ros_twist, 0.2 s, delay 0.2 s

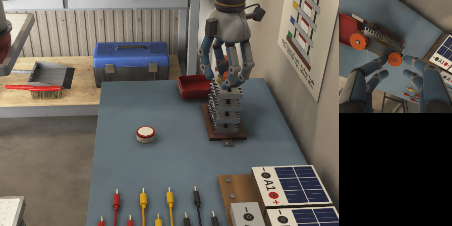R 813 -239 1000, 1 -1 -100, 49 -87 1, 35, tips 18 -26 147, 18 25 147, -18 25 146, -18 -25 146. Camera 630 -1082 1455, 7 84 -54, 100 -7 1

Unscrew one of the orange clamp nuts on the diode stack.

twist: {linear: {x: 0.009, y: 0.039, z: 0.002}, angular: {x: -0.01, y: 0.00, z: -2.22}}
gripper: {position: 0.034}
thumb: {thumb_x: 0.000, thumb_y: 0.000, thumb_z: 0.000}
index: {index_x: 0.000, index_y: 0.000, index_z: 0.000}
middle: {middle_x: 0.000, middle_y: 0.000, middle_z: 0.000}
ring: {ring_x: 0.000, ring_y: 0.000, ring_z: 0.000}
